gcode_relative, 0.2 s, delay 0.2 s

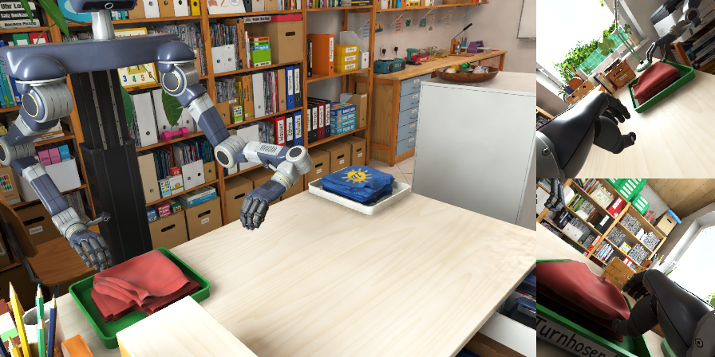R 318 -228 79, 71 -1 -71, 71 0 71, 56, tips 15 11 124, 21 82 125, 4 82 126, -13 82 122, -28 84 109. L 529 134 143, -1 -38 -93, 3 93 -38, 27, tips 15 -26 124, 21 -67 125, 4 -68 125, -13 -68 122, -27 -70 109. Base. Camera 1348 -528 717, -69 62 -38, 68 73 -5

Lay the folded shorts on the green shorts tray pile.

T1 G91 G1 X-2.8 Y-0.3 Z17.4 A0.1 B2.5 C0.5 S55.1
T2 G91 G1 X0.0 Y0.0 Z0.0 A0.0 B0.0 C0.0 S26.4
